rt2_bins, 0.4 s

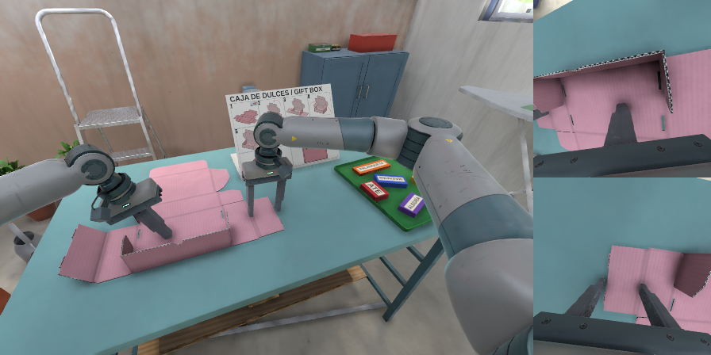R 598 -200 817, 0 6 -100, 3 100 6, 76. L 608 83 815, -1 -32 -95, 4 95 -32, 0. Base. Head -21 37. Camera 131 -31 1314, 75 -28 -60, -35 -94 0

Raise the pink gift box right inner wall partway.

0 128 137 126 128 128 128 104 128 128 128 128 128 128 255 128 128 128 128 128
